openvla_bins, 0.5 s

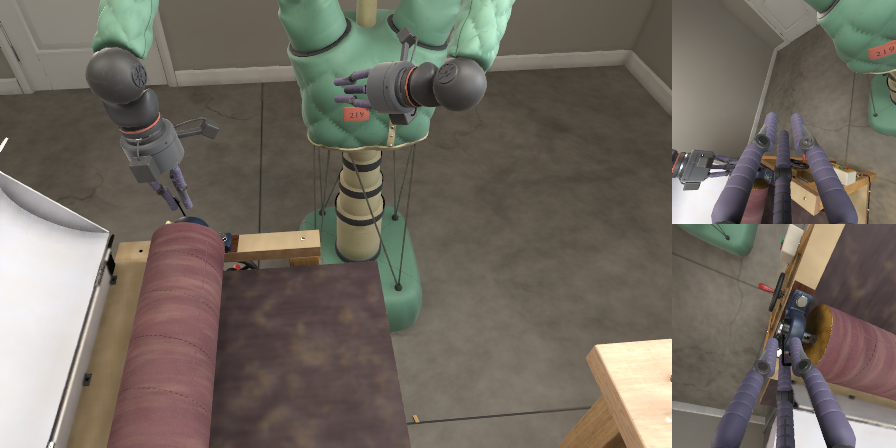R -271 -42 887, 15 68 72, 85 29 -44, 17. L 15 -243 923, -69 -16 71, 73 -19 66, 20. Camera 1674, 0 -68 -73

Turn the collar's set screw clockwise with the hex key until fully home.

128 128 128 128 128 128 0 128 128 128 128 128 128 50
